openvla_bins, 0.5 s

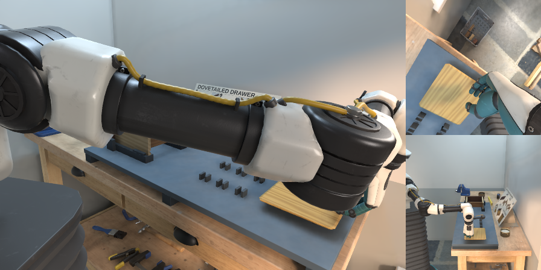R 307 137 648, -64 33 69, 39 92 -7, 21, tips 15 29 125, 21 65 126, 4 65 125, -12 66 122, -28 68 109. Base. Camera 462, 4 -94 -32

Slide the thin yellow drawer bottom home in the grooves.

128 127 128 128 128 128 57 128 128 128 128 128 128 128 128 128 128 128 128 128 128 128 109 85 135
